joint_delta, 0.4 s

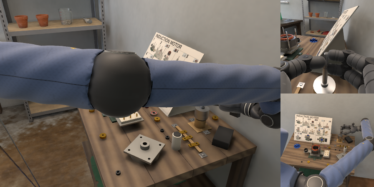R joints 90 35 -106 46 -66 91 101, 943 -259 158, -20 96 -17, 98 21 0, 2, tips 0 -15 157, 15 10 159, -15 10 160. Torso joints 624. Base. Camera 481 -881 542, 28 84 -47, 95 -31 0

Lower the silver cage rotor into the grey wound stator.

R506504506507491495501498t500515490i500486492m500485490 B500500500
